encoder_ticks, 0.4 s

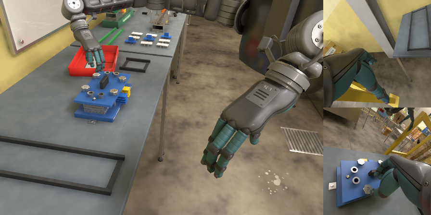R joints 98 64 -103 70 133 -88 -95, 530 -424 125, -1 1 -100, -14 99 1, 37, tips 15 21 124, 24 73 125, 6 73 125, -10 40 66. L joints 59 56 -39 126 58 -99 51, 497 235 229, 0 0 -100, -100 0 0, 96, tips 15 12 123, 21 -106 124, 4 -106 125, -12 -107 122. Torso joints 256. Base. Camera 792 433 533, -46 -69 -56, -85 53 5
3160,2777,873,2840,3561,1043,964,37,15,21,124,24,73,125,6,73,125,-10,40,66,2725,2683,1605,3478,2704,923,2630,96,15,12,123,21,-106,124,4,-106,125,-12,-107,122,256,0,0,2048

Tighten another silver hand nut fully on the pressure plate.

3143,2708,841,2735,3559,949,782,37,15,21,124,24,73,125,6,73,125,-10,40,66,2725,2683,1605,3478,2704,923,2630,96,15,12,123,21,-106,124,4,-106,125,-12,-107,122,256,0,0,2048
